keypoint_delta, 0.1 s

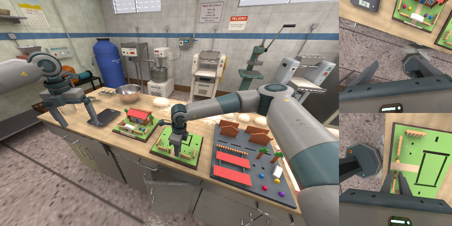R 46 537 387, 1 100 -1, 38 0 92, 21. L -409 342 397, 0 100 0, 100 0 9, 128. Base. Camera 594, 0 58 82, 100 0 0

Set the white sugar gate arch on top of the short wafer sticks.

R500493500500500500500500500 L500500500500500500500500500 B500500500
